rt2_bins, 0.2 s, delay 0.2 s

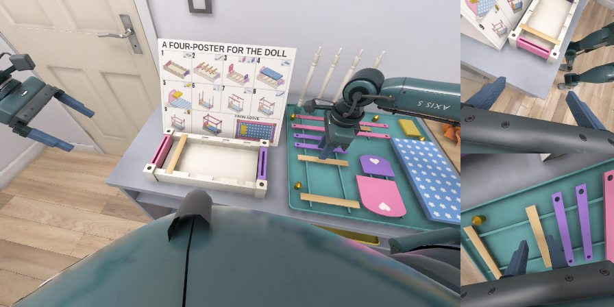R 396 -339 68, 0 0 -100, 92 -39 0, 33. L 485 311 172, -6 -57 -82, -99 11 0, 107. Base. Head -9 52. Camera 103 -12 490, 61 -10 -79, -16 -99 0

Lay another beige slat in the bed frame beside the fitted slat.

0 128 127 124 127 128 129 179 128 128 128 128 128 128 6 128 128 128 128 128
